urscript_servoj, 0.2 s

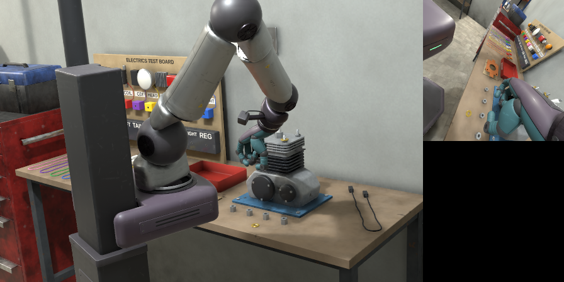R joints 71 40 73 127 -2 42 -92, 346 58 959, 1 0 -100, -4 100 0, 20, tips 17 23 106, 17 71 108, 6 44 75, -10 40 66, -21 39 60. Torso joints 696. Base. Camera -523 -1169 1451, 50 82 -26, 84 -54 -7
servoj([1.2306, 0.6969, 1.2780, 2.2118, -0.0323, 0.7342, -1.6108])
rq_move(202)
set_thumb([0.017, 0.023, 0.106])
set_index([0.017, 0.071, 0.108])
set_middle([0.006, 0.044, 0.075])
set_ring([-0.010, 0.040, 0.066])
set_little([-0.021, 0.039, 0.060])
set_torso([0.696])
set_base([0.000, 0.000, 0.0000])

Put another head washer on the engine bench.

servoj([1.2806, 0.5906, 1.4521, 2.0735, 0.0752, 0.9481, -1.5554])
rq_move(201)
set_thumb([0.017, 0.022, 0.106])
set_index([0.017, 0.072, 0.108])
